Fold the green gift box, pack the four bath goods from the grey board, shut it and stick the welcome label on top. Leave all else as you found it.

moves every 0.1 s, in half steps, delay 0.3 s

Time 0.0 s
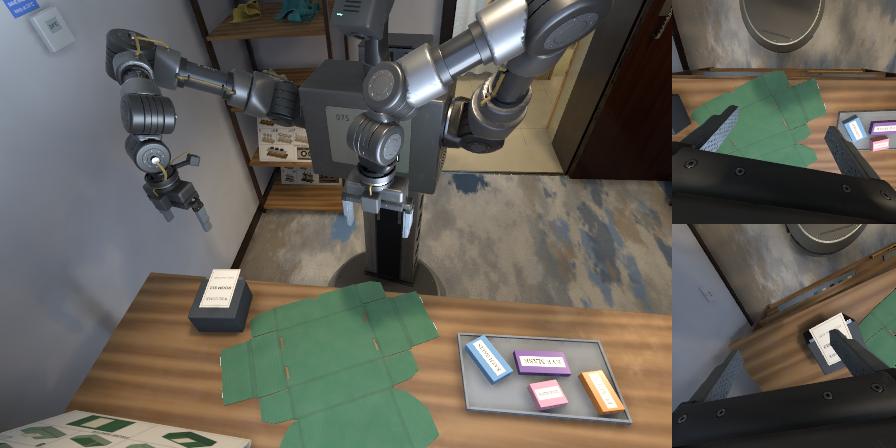C545 R394654410500600500593500462110e376572467 L511640383500600500593500463110e570541386

hold
R500496500 L500496500
R500488500e500488500 L500488500e500488500
R500476500e500474500 L500476500e500474500
R502462500e500462500 L500462500e500462498
R502452500e500456500 L502452500e502456502
R502444500e502450502 L502444500e503452505
R500444500e502450502 L500446500e503450505
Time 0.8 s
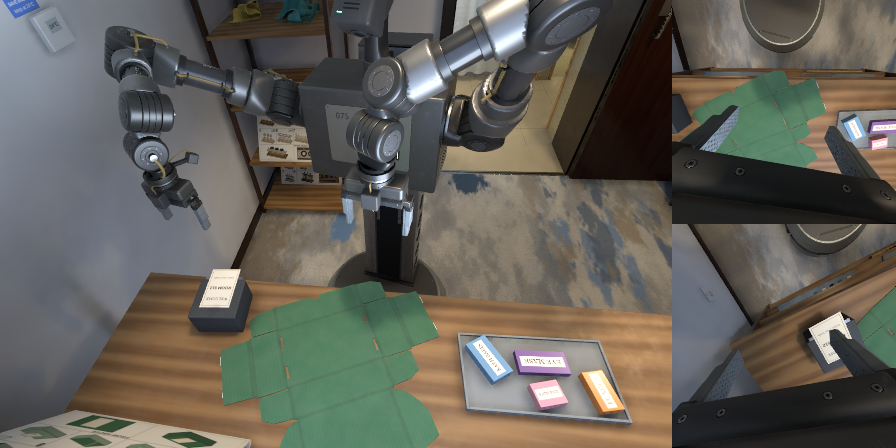C545 R394652410500600500593500462110e376570467 L511638383500600500593500463110e570539386

R500450502e500452500 L500452502e500454500
R500454500e500454500 L500454500e498454500
R500456500e500454500 L500456500e500454500
R500456500e500456500 L500454500e500456500
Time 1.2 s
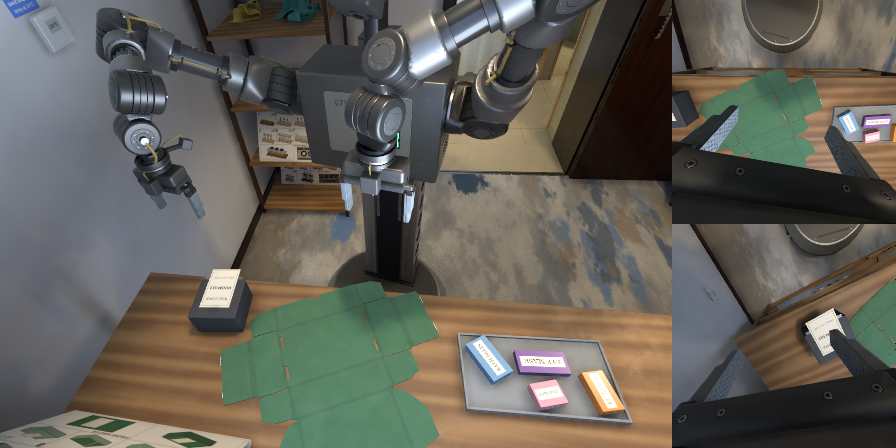C545 R395643410500600500593500462110e376561468 L511629383500600500593500463110e571530386

R500456500e500456500 L500456500e500456498
R500456500e500456500 L500456500e500456498
R500456500e500456500 L502458500e500456500
R500456500e500456500 L500458500e500456500
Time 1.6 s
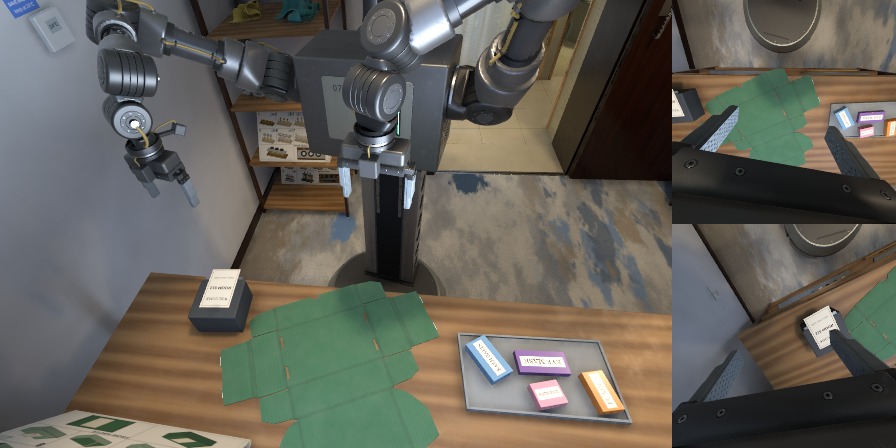C545 R394632410500600500593500462110e376552468 L511618383500600500593500463110e571521386

R500456500e500456500 L500456500e500456500
R500458500e500458500 L500458500e498456500
R500456500e500456500 L500456500e500456500
R500456500e500456500 L500456500e500456500
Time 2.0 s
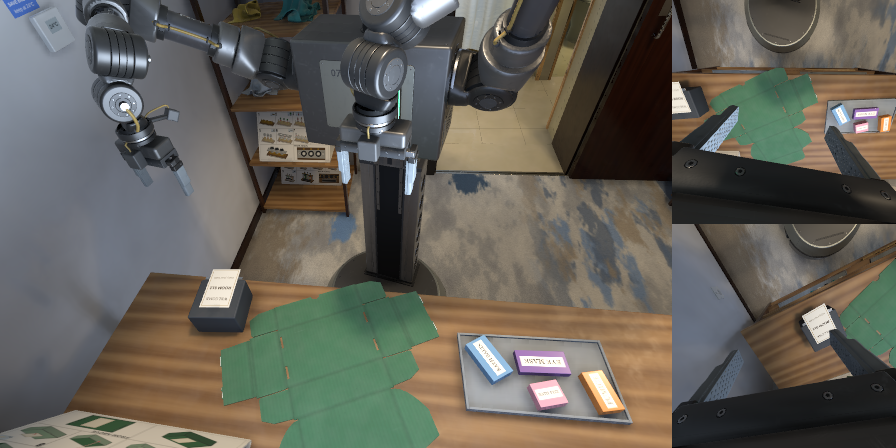C545 R394623410500600500593500462110e376543468 L511610383500600500593500463110e571512386

R502458500e500458500 L500458500e500458498
R502466500e498462498 L502466500e497460495
R500478500e496472497 L502478500e495470493
hold
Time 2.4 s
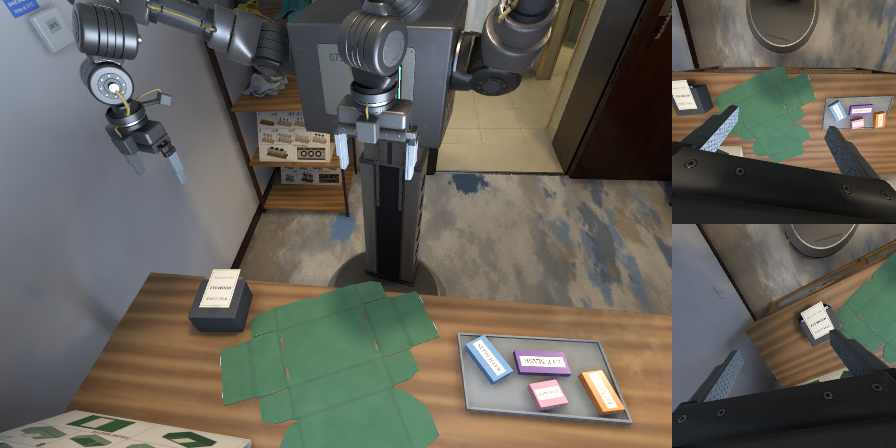C545 R394615410500600500593500462110e376534468 L511601383500600500593500463110e571503386

hold
hold
hold
hold
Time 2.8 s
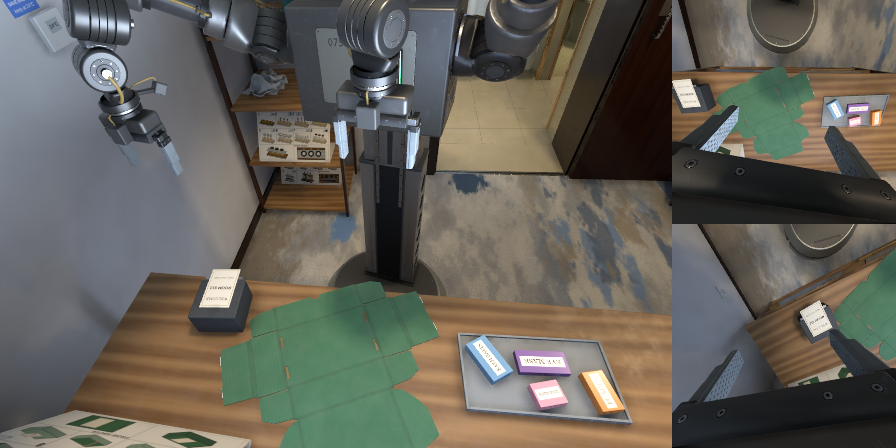C545 R394610410500600500593500462110e376528467 L511596383500600500593500463110e570497385

hold
B494500505
B481500518
B465499534
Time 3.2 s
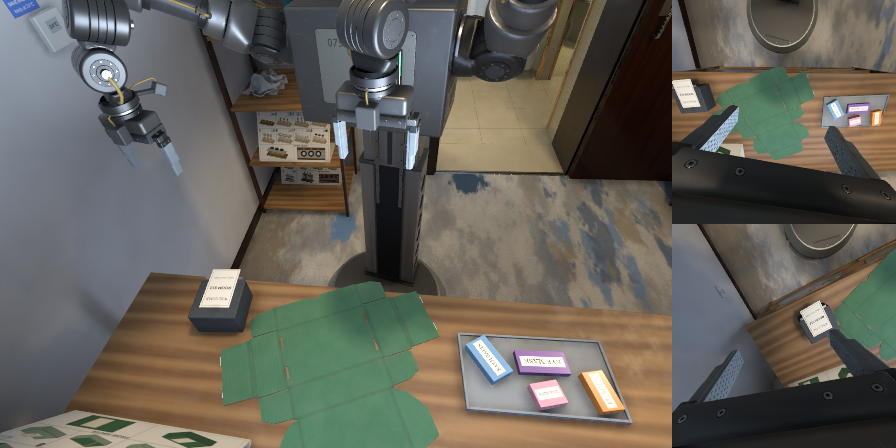C545 R394610410500600500593500462110e376529467 L511596383500600500593500463110e570497385

R509494509 B453498546
L514494516 B446497551
R511492510 B447498549
B453498542
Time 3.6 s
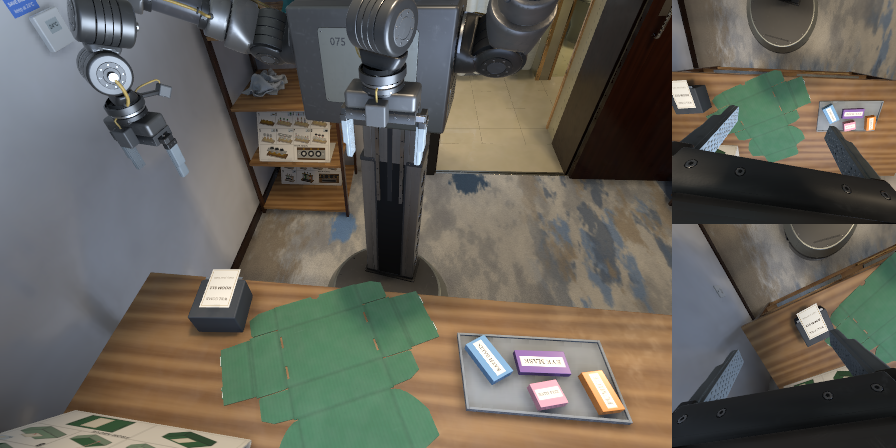C545 R397611409501600501594500465110e379529467 L515597385501600501594500466110e577497395

B466499532
B482499517
R491506491 L492504489
hold
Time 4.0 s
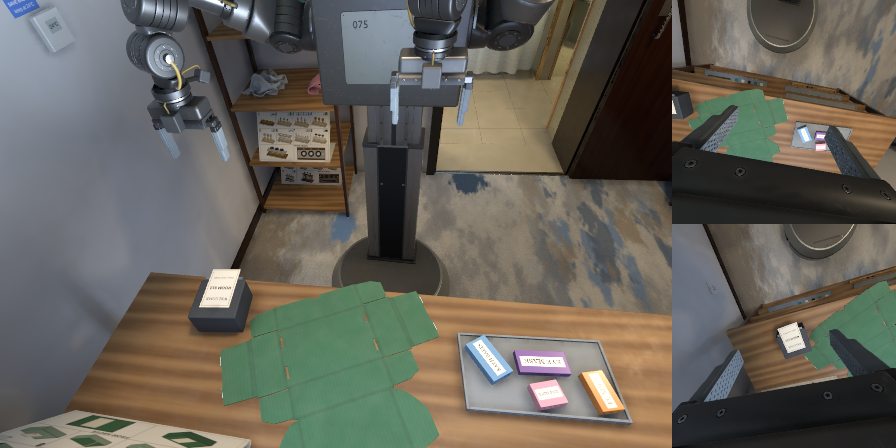C545 R420609416500600499598500481110e389528467 L539596411499600499598500481110e595497424

hold
L502498500
hold
hold
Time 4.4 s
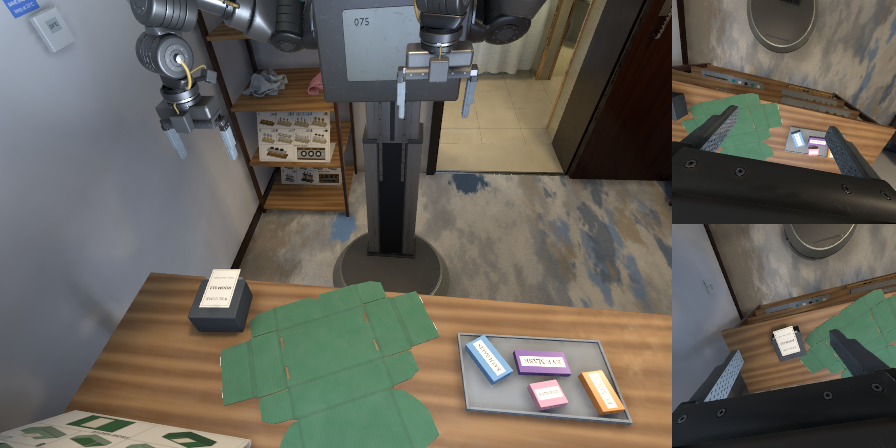C545 R421610416500600500599500483110e391529468 L541596415500600500599500484110e598497430

hold
hold
hold
hold
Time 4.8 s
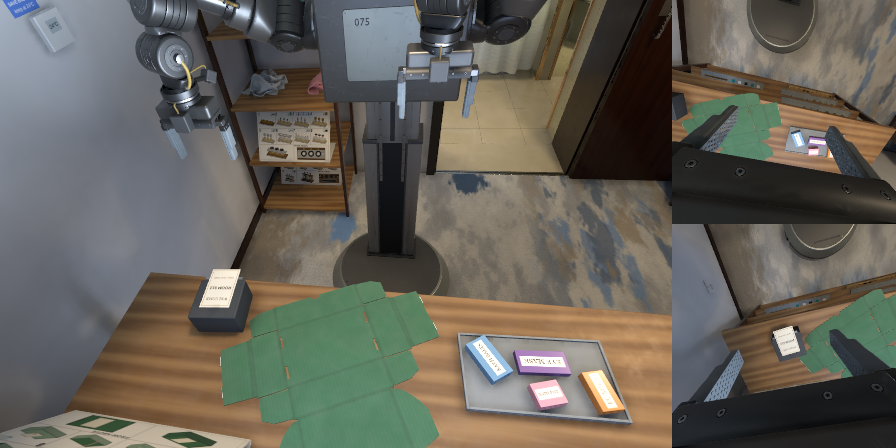C545 R422610416500600500599500483110e391529468 L541596415500600500599500484110e598497430

R510510500500484502470 L496514501511492506460
R521524497501466504500 L490532498524482514460
R532540491501450506500 L485552492537474520460
R537548484501442508500 L484560487545468523460
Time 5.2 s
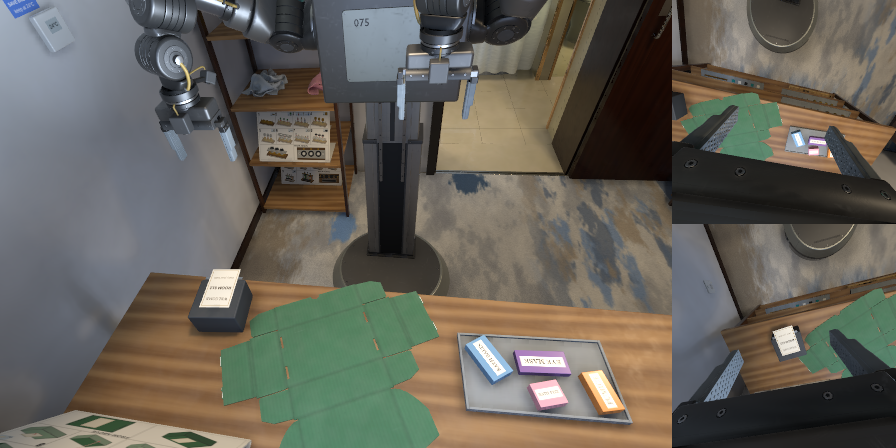C545 R422610415500600500599500483110e391529468 L541596414500600500599500484110e598497430

R539550484501436508500e526506454 L484560487548466526460
R538550490501434508500e530506450 L483556493548464526462
R537548494501436506500e532508451 L484550497546464526500
R537548494501436506500 L484546499545464525500
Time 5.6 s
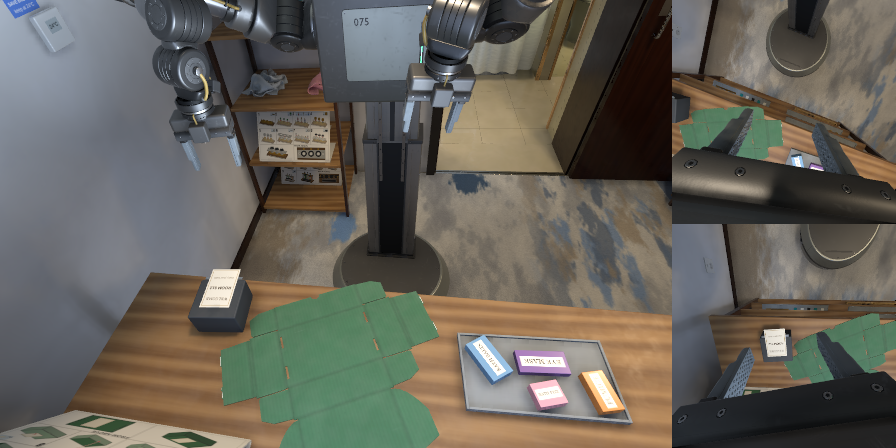C545 R427617414496600500599504513080e394530461 L538605414487597521599513501069e605509417

R536550492501436506500 L484546497544462527500
R538550488501436508500 L485546494546462528500
R538550488501436508500e525538447 L487548492546462526500
R540550490501434508500e524542449 L487546494546464526500
